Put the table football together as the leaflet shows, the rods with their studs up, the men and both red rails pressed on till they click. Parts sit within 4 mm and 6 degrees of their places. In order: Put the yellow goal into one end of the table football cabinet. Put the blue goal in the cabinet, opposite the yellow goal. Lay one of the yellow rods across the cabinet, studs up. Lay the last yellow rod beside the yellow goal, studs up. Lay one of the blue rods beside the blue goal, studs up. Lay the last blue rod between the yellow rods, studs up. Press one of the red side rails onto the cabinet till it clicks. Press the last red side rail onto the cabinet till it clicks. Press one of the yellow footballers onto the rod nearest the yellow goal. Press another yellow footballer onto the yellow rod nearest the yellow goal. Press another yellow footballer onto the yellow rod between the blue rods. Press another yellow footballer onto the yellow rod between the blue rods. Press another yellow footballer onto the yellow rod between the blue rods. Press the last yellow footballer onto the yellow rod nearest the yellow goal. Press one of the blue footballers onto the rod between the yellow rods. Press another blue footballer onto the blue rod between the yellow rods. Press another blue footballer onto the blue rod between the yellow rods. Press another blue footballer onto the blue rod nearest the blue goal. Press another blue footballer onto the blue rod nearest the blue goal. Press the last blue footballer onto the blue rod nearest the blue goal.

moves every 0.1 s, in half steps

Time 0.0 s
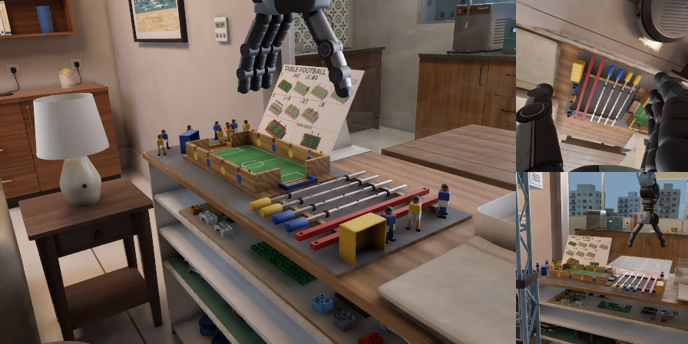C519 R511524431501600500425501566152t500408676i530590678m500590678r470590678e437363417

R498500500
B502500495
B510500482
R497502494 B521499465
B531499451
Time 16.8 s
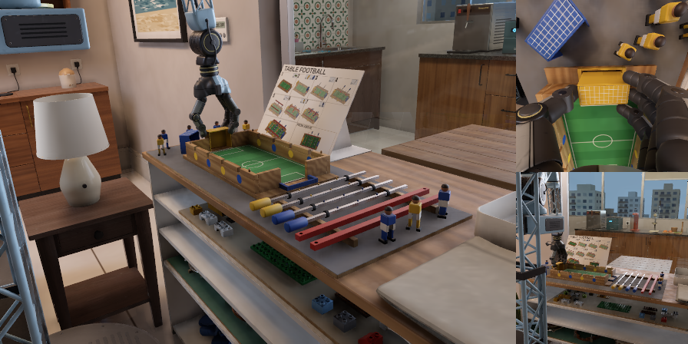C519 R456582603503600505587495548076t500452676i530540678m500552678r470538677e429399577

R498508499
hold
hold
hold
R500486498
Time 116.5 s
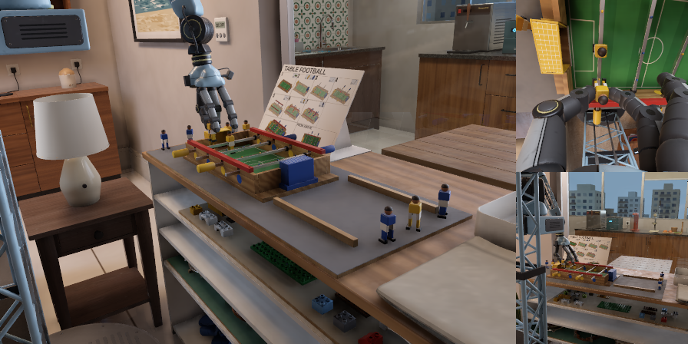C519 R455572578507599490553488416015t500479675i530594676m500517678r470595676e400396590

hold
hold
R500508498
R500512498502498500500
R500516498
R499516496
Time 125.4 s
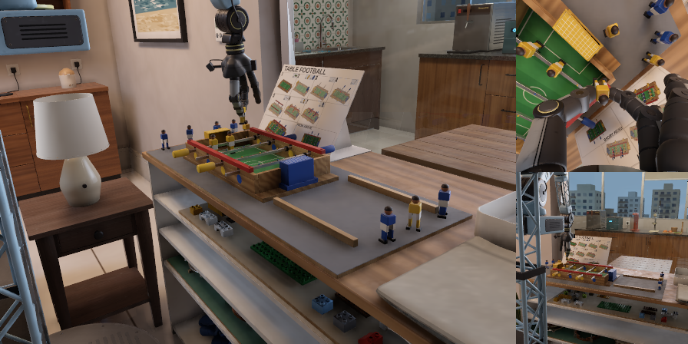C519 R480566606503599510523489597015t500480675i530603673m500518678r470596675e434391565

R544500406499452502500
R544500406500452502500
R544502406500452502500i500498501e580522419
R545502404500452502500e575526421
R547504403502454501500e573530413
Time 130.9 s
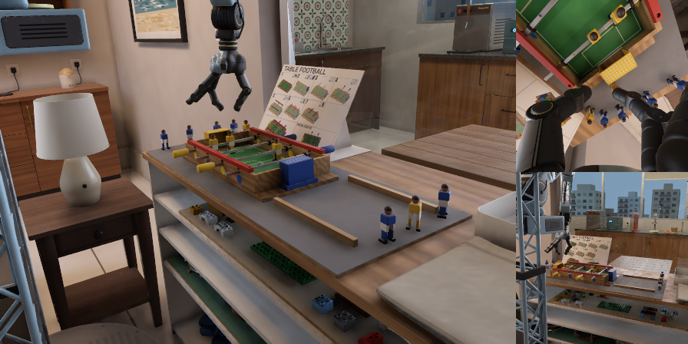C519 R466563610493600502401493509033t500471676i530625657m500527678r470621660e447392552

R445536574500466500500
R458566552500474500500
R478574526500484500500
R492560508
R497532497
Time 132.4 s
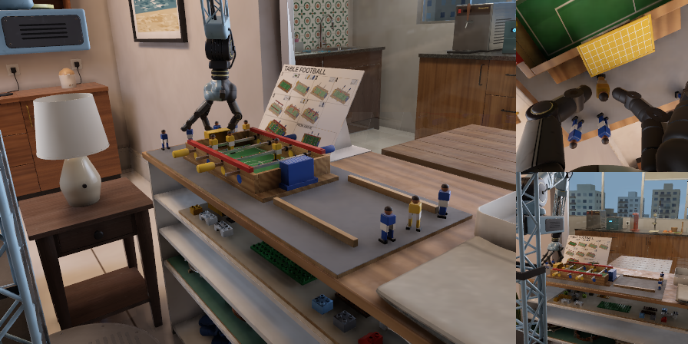C519 R458588622493600500401493489033t500471676i530625657m500527678r470621660e449414569

hold
hold
Rt500501500m500499500r500504497
Rt500505500m500496500
hold
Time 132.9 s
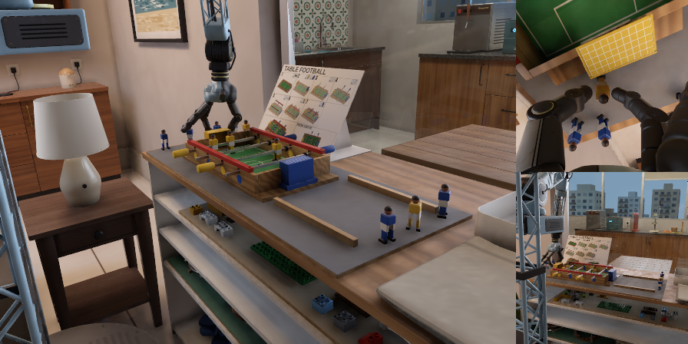C519 R458588622493600500401493489029t500473676i530625657m500525678r470624658e449414569

Rt500505500m500496500
Rt500504500m500496500
Rt500504500m500496500
Rt500504500m500496500
Rt500499500m500500501
Rt500506498i500498502m500490497r500497502
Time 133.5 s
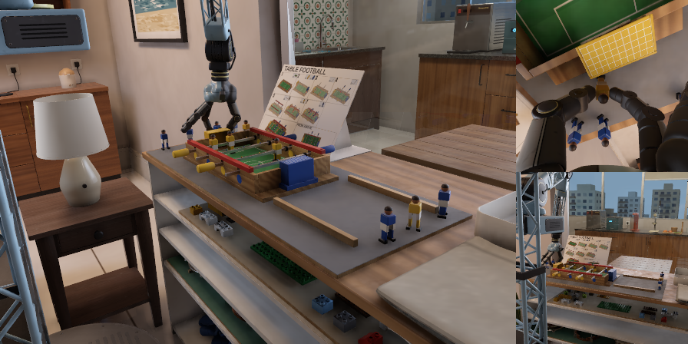C519 R458588622493600500401493489020t500478676i530625657m500521678r470625657e449414569

Rt500513495i500494505m500479491r500493506
R498498500t500519492i500492507m500472486r500493506
R503478503500502500500i500492506m500474488r500492506e511510493
R510460514500508500500t500519492i500492506m500474488r500492506e512502489
R531464540500514500500i500492506r500492506
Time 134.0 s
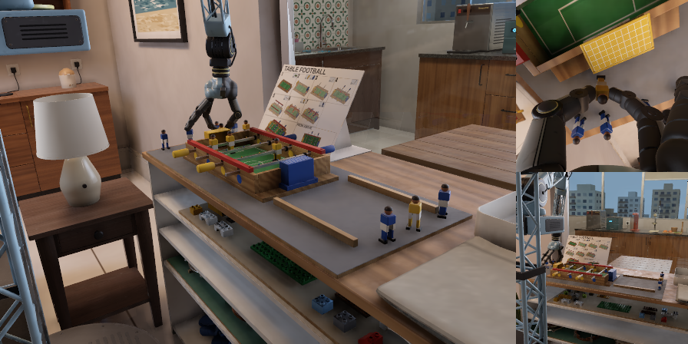C519 R459584623493600500401493492016t500479675i530615665m500518677r470614665e448411568

R551482561500518500500t500518493i500492505r500492505
R547506556500516500500i500492505r500492505
R526516537500510500500i500493504r500492505
R508514514i500492504r500492505
hold
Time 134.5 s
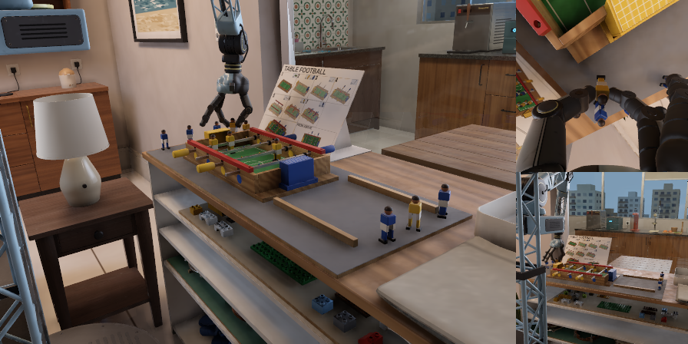C519 R469584634492600500400492503016t500479675i530603672m500518677r470603673e450418569

R498502499502500500500i500494503
Ri500494503
R498502499
R498516499500500498500
R498528500499500496500
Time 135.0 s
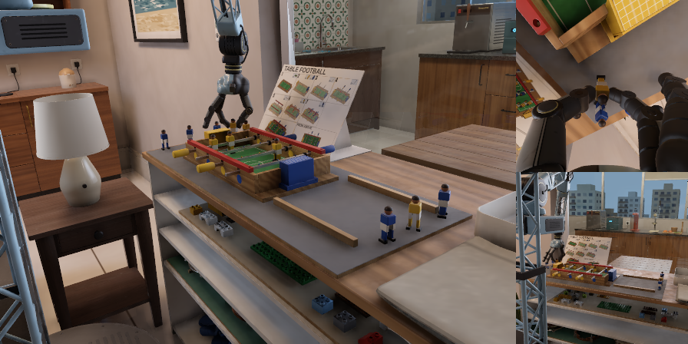C519 R469585634493600501400493503016t500479675i530595676m500518677r470599675e450418570

R498522500
R500506500500500498500
hold
hold
R498504499
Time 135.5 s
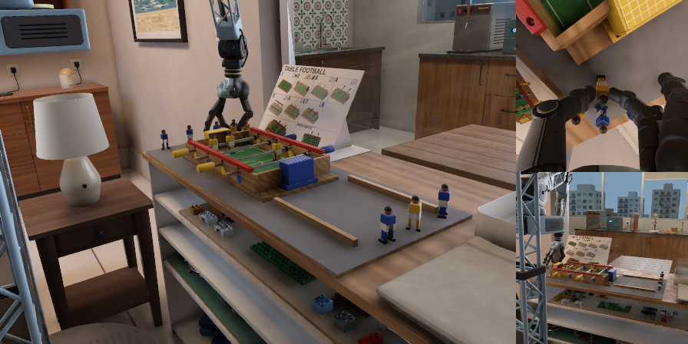C519 R469588635494600500400494503016t500479675i530595676m500518677r470599675e450420571

R498506499
R498506499
hold
hold
R498502499
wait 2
Rt500514495m500480492
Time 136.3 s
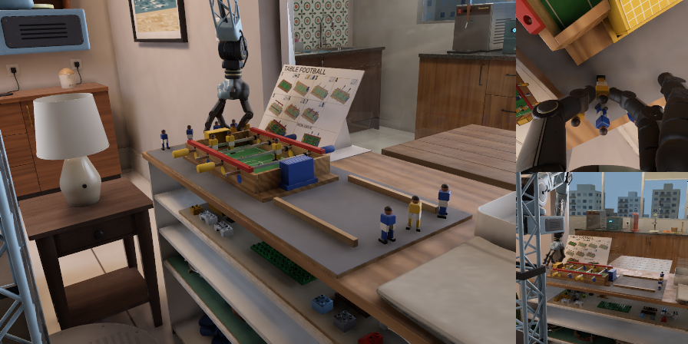C519 R469589635494600500400494503016t500480675i530595676m500518677r470599675e450421572

Rt500505499m500493498
Rt500499500m500500501
Rm500501500
hold
Rt500499500m500500499
Rt500497500m500502500
Rt500494500i500510495m500505500r500508495
Rt500494500i500517491m500506500r500515491
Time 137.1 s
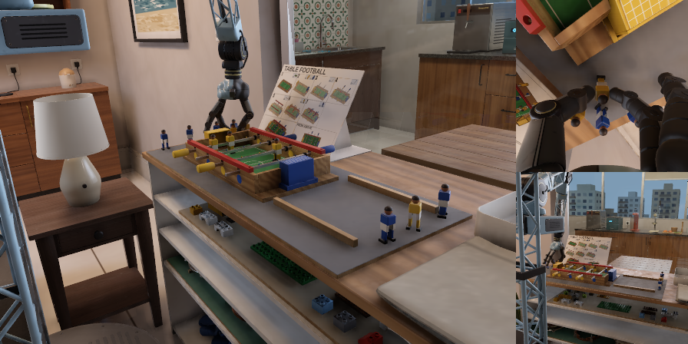C519 R469589635494600500400494503024t500475675i530597676m500523678r470601674e450421572

Ri500522486m500504500r500516490
Ri500518487r500513490
Ri500512491r500508494
Ri500508494r500505496
hold
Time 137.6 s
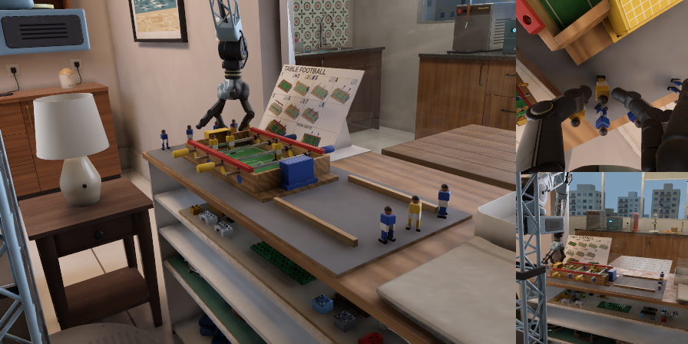C519 R469589635494600500400494503032t500471676i530623659m500526678r470617663e450421572

Rr500505496
R498496499t500499500i500502498m500501500r500505495
R498472499
R498448499500504500500r500504496
R503438503502532501500r500503497
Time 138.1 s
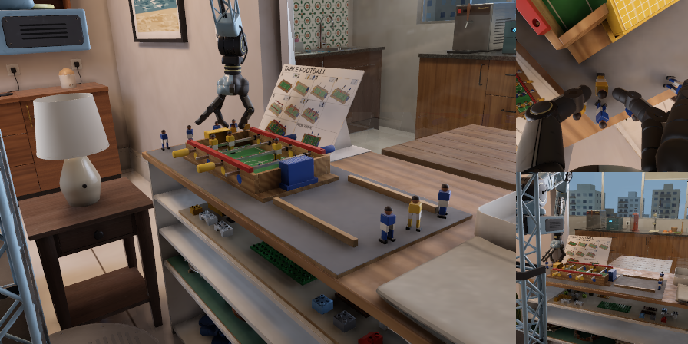C519 R469583635494600500400494504034t500470676i530623659m500527678r470620661e449416570

R506448507505562503500r500503497
R511468512505586505500
R517484516504594507500r500503497
R527496526504586509500r500506495
R538502536504568507500
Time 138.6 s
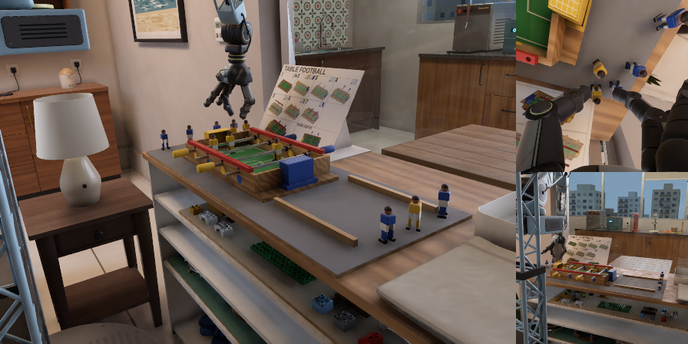C519 R473575639492599510428488568034t500470676i530623659m500527678r470619662e447410569

R536512536501538504500r500505496
R528520530500512502500r500503497
R514516515
R505508503
R498500499501500498500
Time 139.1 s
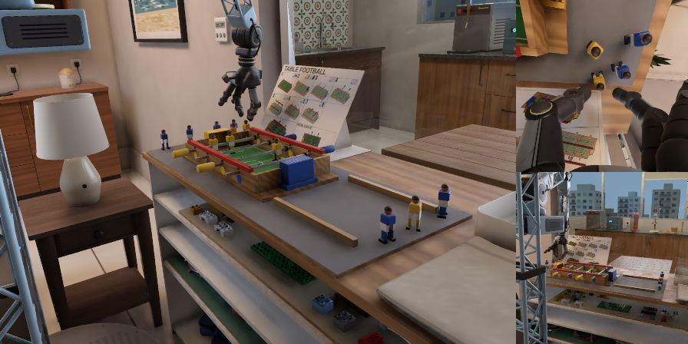C519 R480578645491599511441486580034t500470676i530623659m500527678r470624657e448417571

hold
hold
R498514500
R498526500
R498538499
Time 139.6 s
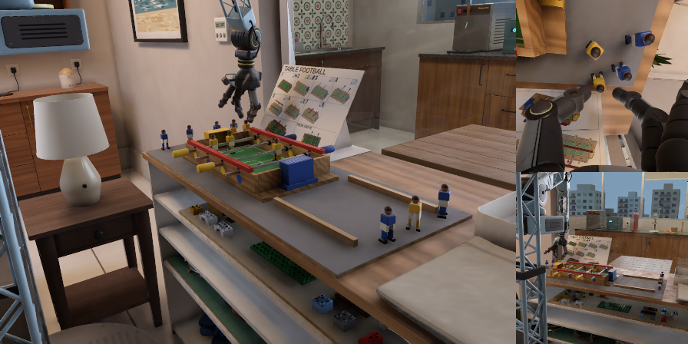C519 R480581645492599512441486580034t500470676i530623659m500527678r470625657e448419572

R498540499
R497534497
R498526499
R498514500
hold
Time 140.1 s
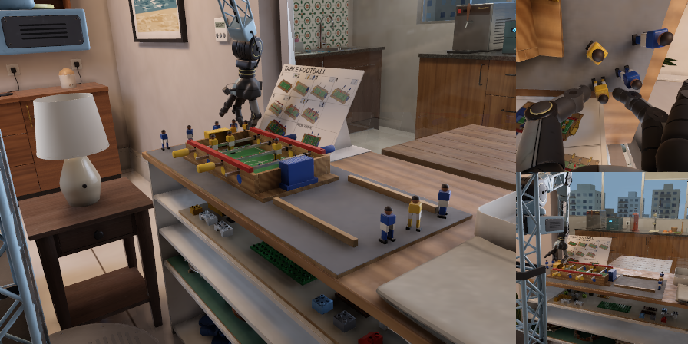C519 R480589645492599512441486580034t500470676i530623659m500527678r470625657e450425574

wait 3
Rt500501500i500502498m500499500
Rt500504500m500496500
hold
Rt500504500m500496500
Rt500504500m500496500
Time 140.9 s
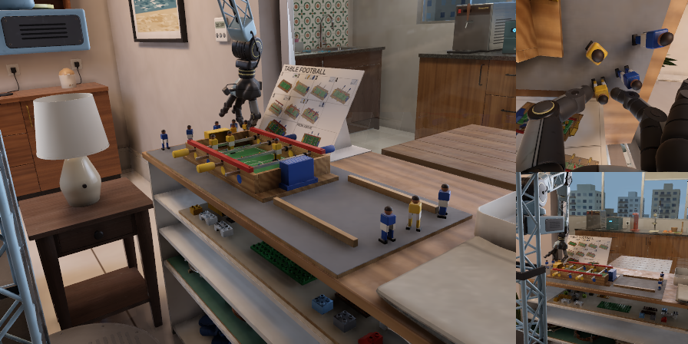C519 R480589645492599512441486580027t500474675i530622659m500524678r470625657e450425574

Rt500504500m500496500
Rt500504500m500496500
Rt500504500m500496500
Rt500499500m500499500
Rt500506498i500501499m500489496r500497503
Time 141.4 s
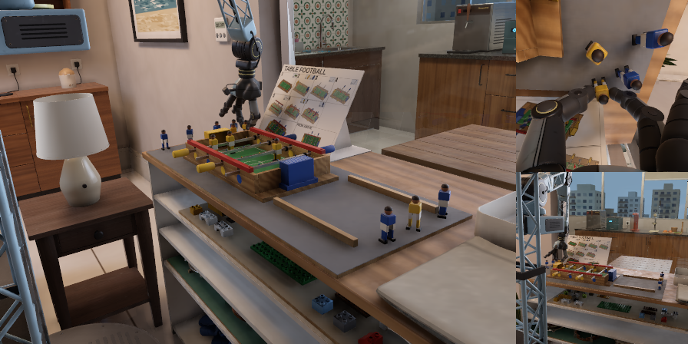C519 R480588645492599512441486580020t500477676i530622659m500520678r470625657e450425574

Rt500513495i500497502m500479491r500493506
Rt500518492i500493505m500473487r500493506
R498496499i500492506m500475489r500492506
R498476499t500518493i500495504m500475489r500492506e504514501
R499452494i500498501r500492506e502492493
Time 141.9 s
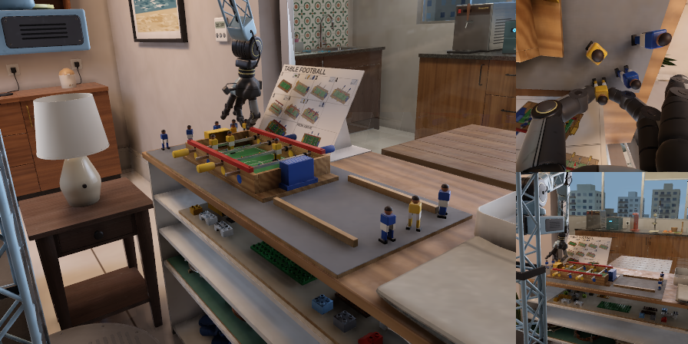C519 R480587645492599512441486580015t500479675i530609670m500517677r470615665e449423573

R502426475500502500500r500492505e505466478
R505414447500506500500i500499500r500492505
R510424417500506500500i500495503r500492505
R510446396498506500500i500493504r500492505
R513470383498508500500
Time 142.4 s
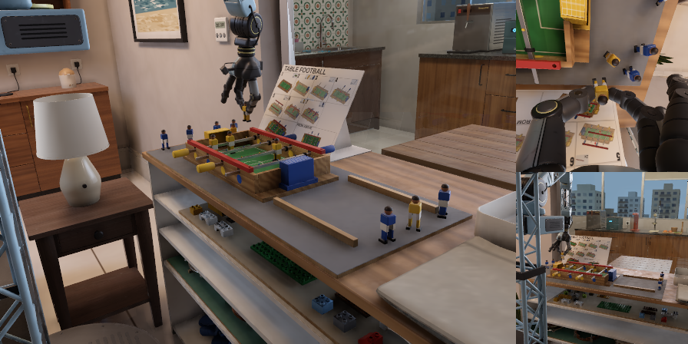C519 R482568629493599512445486582015t500479675i530605672m500517677r470603673e449403561

R514482379498508500500
R514492377498508500500i500496502
R514496377498508500500
R514502377498508500500
R514500377498508500500i500497501
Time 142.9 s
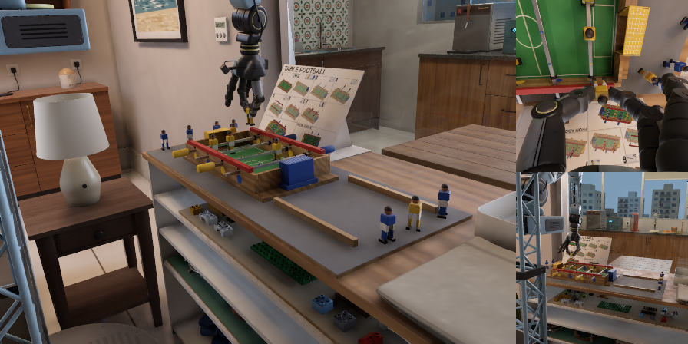C519 R486566597494599512451487586015t500479675i530599675m500517677r470600675e454393542

R514502377498508500500
R514502377498508500500
R514504377500506500500i500497501
R512506377500506500500
R513512381498506500500
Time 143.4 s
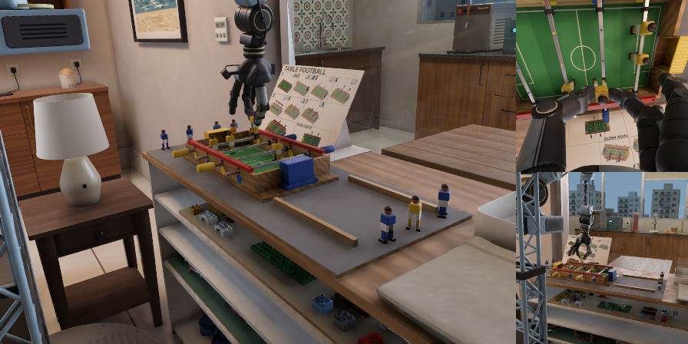C519 R490566565495599512457487589015t500479675i530595676m500517677r470600675e461389521

R511518392498506500500e534526448
R509526423
R503530456
R500522484
hold
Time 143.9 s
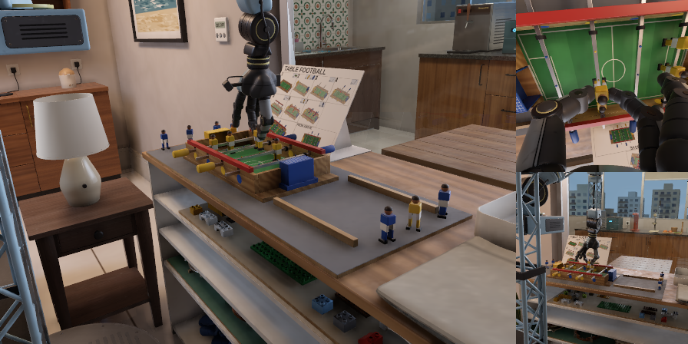C519 R493572547495599512459487590015t500479675i530594676m500517677r470599675e466392511

hold
R498500499
hold
R498504500498498499500
R498508500497496497500
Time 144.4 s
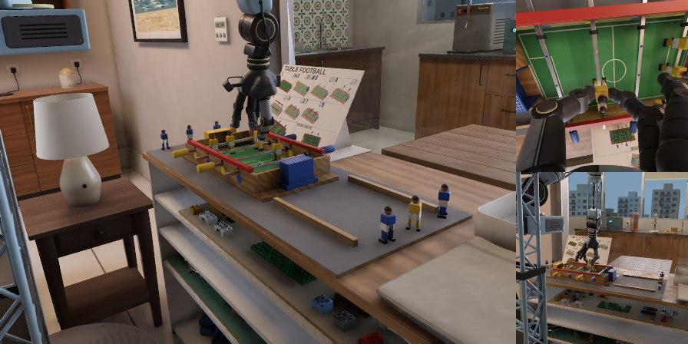C519 R493572547495599511459488590015t500479675i530594676m500517677r470599675e466392512

R498512500499496496500
R497514497
R497516497
R498520499
R498524500
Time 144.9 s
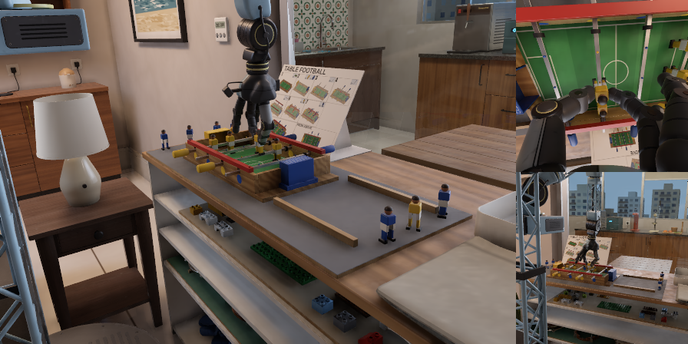C519 R493576547497599510457489590015t500479675i530594676m500517677r470599675e467395514

R498526499
R498528499
R498528499
R500522500
R498516499
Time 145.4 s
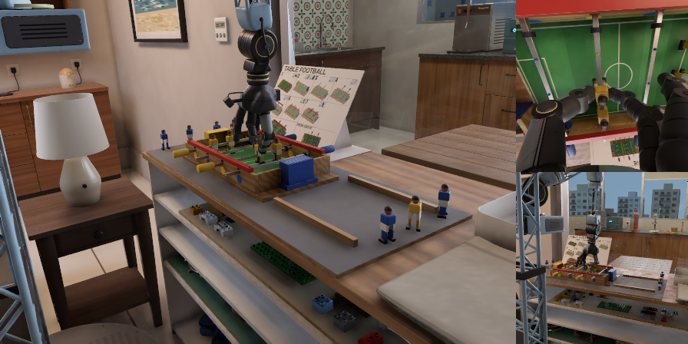C519 R493583548497599510457489590015t500479675i530594676m500517677r470599675e471401516

R498512499
R498510499
R498508499
R498510499
hold
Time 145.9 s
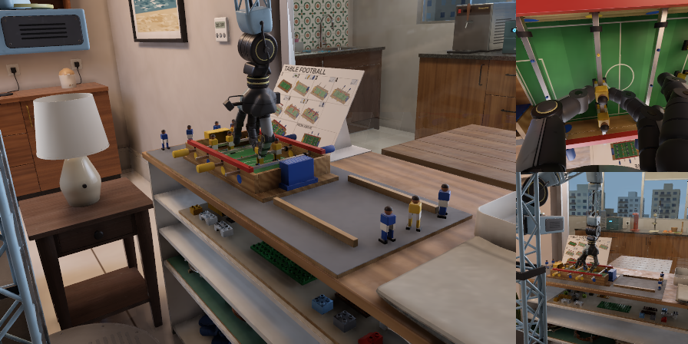C519 R493585548497599510457489590015t500479675i530594676m500518677r470599675e471402516

hold
R498506499t500513495m500481492
R498504499t500505499m500493498
R498502499t500499500m500500501
Rm500501500
R498502499t500499500
R498496499m500500499
R498474499t500497500m500502500
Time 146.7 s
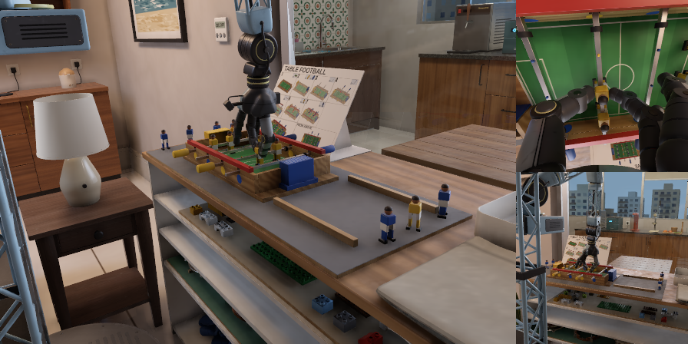C519 R492584547497599510457489590020t500477675i530594676m500520677r470599675e471402516

R500448498t500493500i500510495m500506500r500508495
R502416493t500493500i500519489m500507500r500514491
R510400483t500496500i500520488r500519487
R533424452500496502500i500519487m500503501r500515489
R558462419500494502500i500513491r500511491
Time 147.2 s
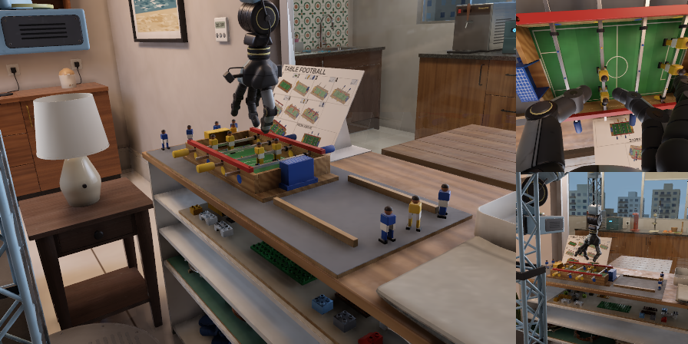C519 R496565543497599510456490589033t500471675i530615664m500527677r470617663e463386507

R574492401500492502500i500508494r500507494e533530419
R576500396500492502500i500504497e536542423
R574502401500490502500
R575502398500490500500i500502498
R577502398500488500500
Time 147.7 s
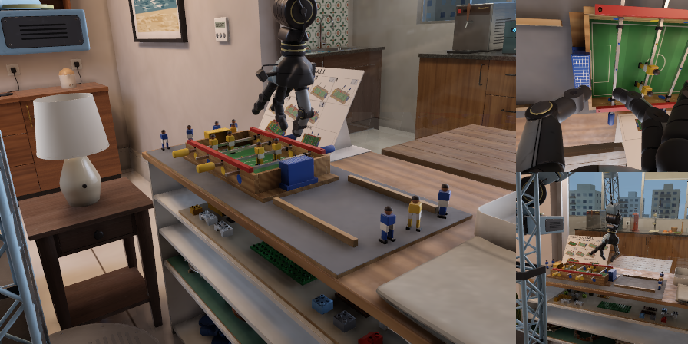C519 R516563517495599510449489585034t500471675i530624658m500528678r470624657e467391482

R573502399502488500500t500499501
R573502399502488500500i500502498
R573502399500488500500i500503497
R576502400500488500500
R576502402500488500500e529570460
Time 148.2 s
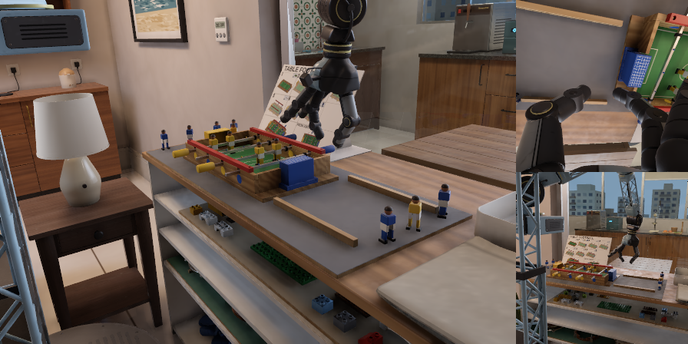C519 R536563490493599510439487578035t500470676i530622659m500528678r470624657e470401461

R573502399500488500500e530574463
R574500401501488498500e530578465
R574502401501488498500
R574502401500488500500
R575502400500490500500
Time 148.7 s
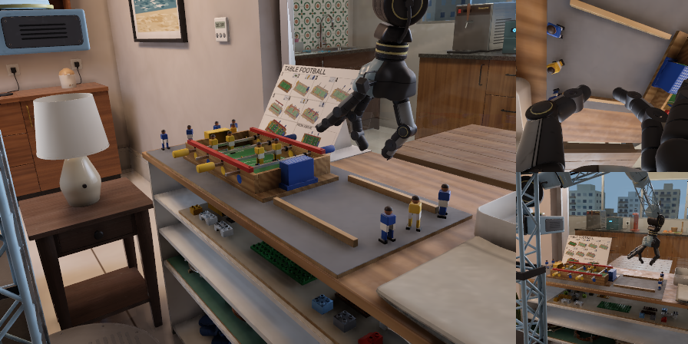C519 R556563463491599510431486571035t500470676i530622659m500528678r470624657e473415447

R572508403500492498500
R556538422500494498500
R538568447500494498500
R518576475
R504560493
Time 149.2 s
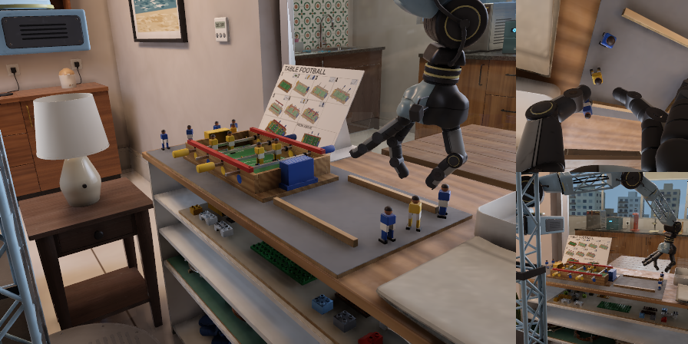C519 R570574445489599510427485566035t500470676i530622659m500528678r470624657e478438441

R497532503
hold
R496502501
hold
hold
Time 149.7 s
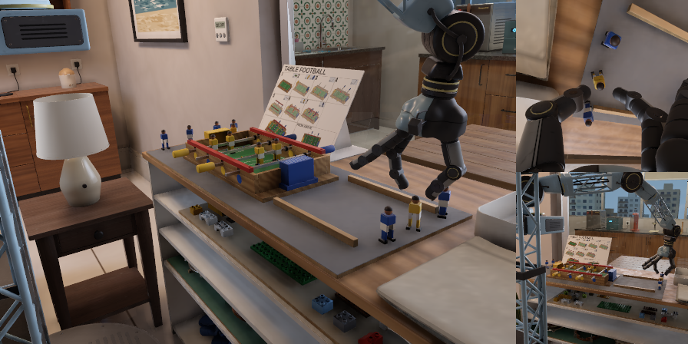C519 R570578445490599510427486566035t500470676i530622659m500528678r470624657e479440442

hold
hold
R496500499
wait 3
R498512499
R498526499
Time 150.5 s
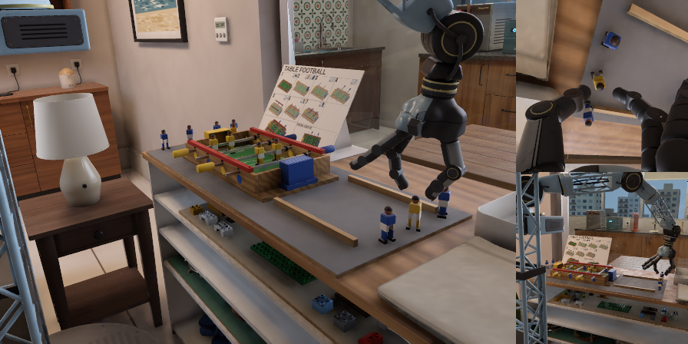C519 R570579445490599510427486567035t500470676i530622659m500528678r470624657e479441442

R498538499
R498540499
R496534499
R496524501
R496514501
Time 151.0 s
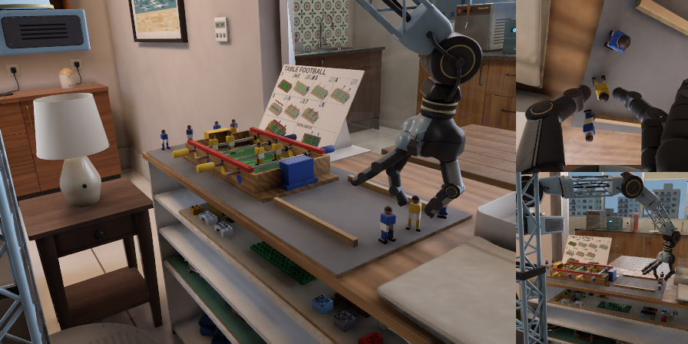C519 R570588445490599510427486567035t500470676i530622659m500528678r470624657e480448442

hold
hold
hold
Rt500504500i500502498m500496500
Rt500506500m500495500
Rm500495500
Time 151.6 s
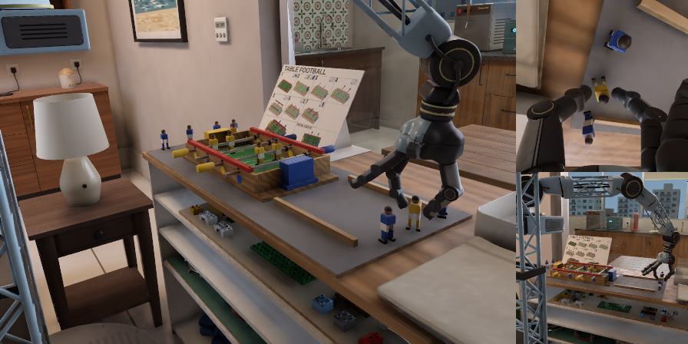C519 R570589445490599510427486567029t500472676i530621660m500525678r470624657e480449442

Rt500506500i500503497m500495500
Rt500506500m500495500
Rt500506500m500495500
Rt500501500m500499500
Rt500507497i500502498m500488495r500498502
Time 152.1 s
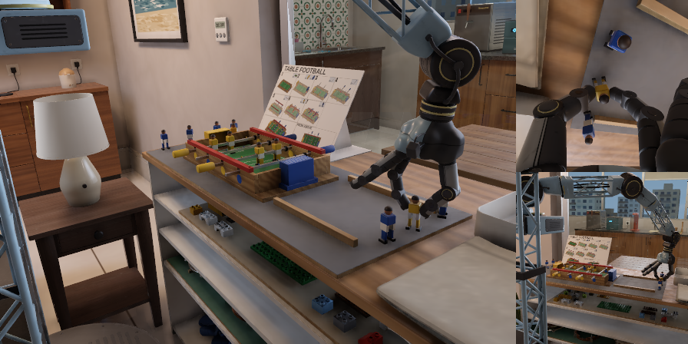C519 R570589445490599510427486567019t500478677i530621661m500521679r470624657e480449442

Rt500514494i500499501m500478490r500493506
Rt500519491i500495504m500471486
R496486499i500493505m500473488r500492506
R496462499500502500500i500492506m500472488r500492506
R486434510500504500500i500492505r500492506e500478506
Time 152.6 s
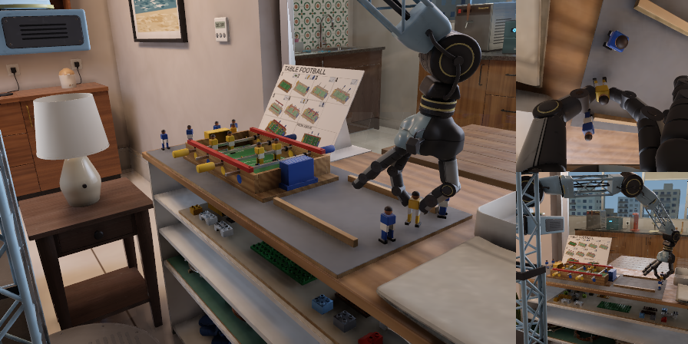C519 R570585445490599510427486567015t500480675i530613666m500519677r470615665e480445442

R470414528500506500500i500492505r500492505e493446506
R447416551500508500500i500493504r500492505e489424515
R430434572500510500500i500493504r500492505
R417460585500510502500t500518493i500493504r500492505
R411476589500510502500
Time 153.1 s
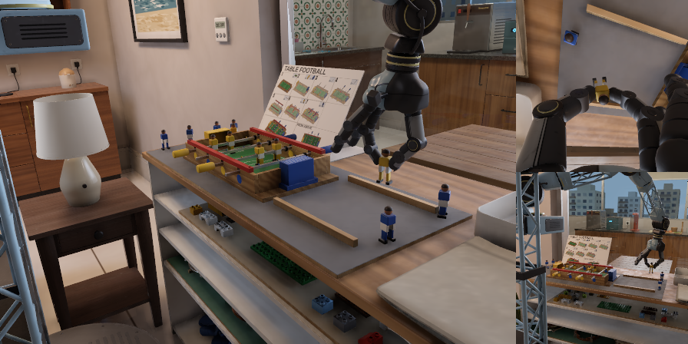C519 R556567460492599510432488572015t500480675i530602673m500519677r470603673e472419443

R409488589500512502500
R410496591500512500500
R409500589500512500500
R410500591500512502500
R409500589500512502500
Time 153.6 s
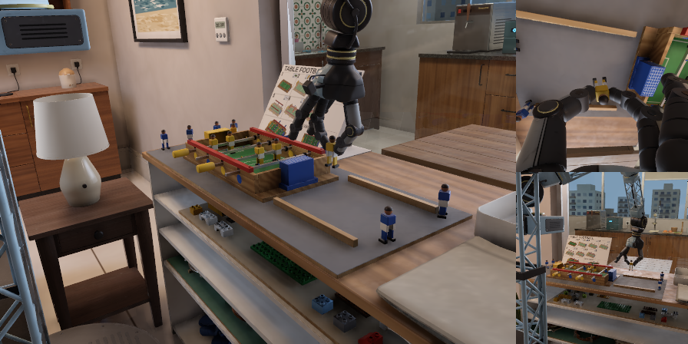C519 R532566485493599510441488580015t500480675i530599675m500518677r470599675e468401455

R409500589500512502500
R409500589500512502500
R409500589500512500500
R409500589500512500500
R410500591500510500500
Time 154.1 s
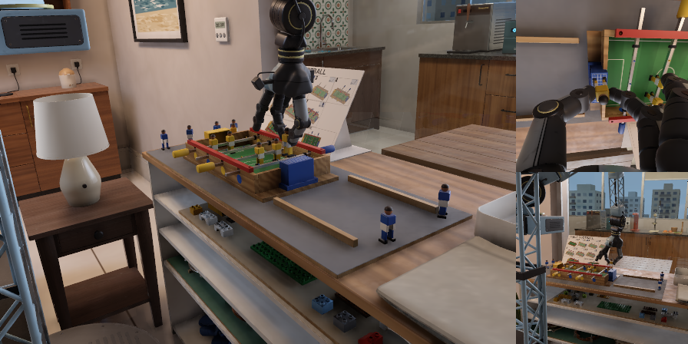C519 R509566509495599511450488586015t500480675i530599675m500518677r470599675e466391474

R411502589500510502500
R409504589500510502500
R411508589500508500500
R413514588500506500500
R429522570500506502500
